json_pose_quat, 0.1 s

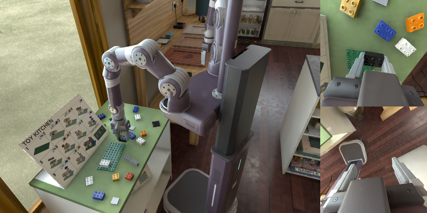R 262 -398 305, 0 0 -100, 0 -100 0, 94. L 368 281 55, 0 -1 -100, -90 -45 1, 46. Base. Camera -430 780 945, 56 -57 -60, -74 -67 -5
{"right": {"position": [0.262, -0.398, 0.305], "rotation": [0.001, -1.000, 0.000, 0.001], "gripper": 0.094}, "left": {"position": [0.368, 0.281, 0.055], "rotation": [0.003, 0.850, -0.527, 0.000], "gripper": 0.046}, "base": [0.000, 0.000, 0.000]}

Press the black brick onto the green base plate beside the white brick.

{"left": {"position": [0.359, 0.333, 0.054], "rotation": [0.002, 0.861, -0.509, -0.001], "gripper": 0.036}}
